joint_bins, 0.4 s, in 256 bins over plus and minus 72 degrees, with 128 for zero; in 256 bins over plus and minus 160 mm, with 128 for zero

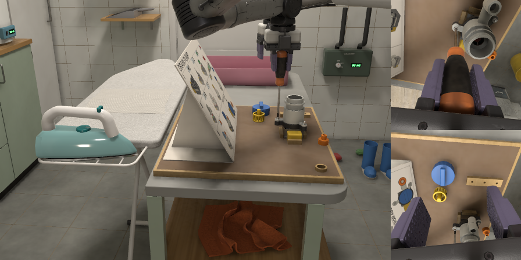R joints 60 41 -77 85 -112 81 75, 560 -259 217, 0 0 -100, -52 -85 0, 70. L joints 60 4 -89 95 61 -92 50, 388 -98 233, -1 0 -100, -65 -76 1, 29. Torso joints 600. Base. Camera -378 854 523, 72 -59 -38, -64 -77 -1

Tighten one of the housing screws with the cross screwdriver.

128 128 128 128 128 128 128 190 139 127 116 128 137 139 46 0 128 128 128 128
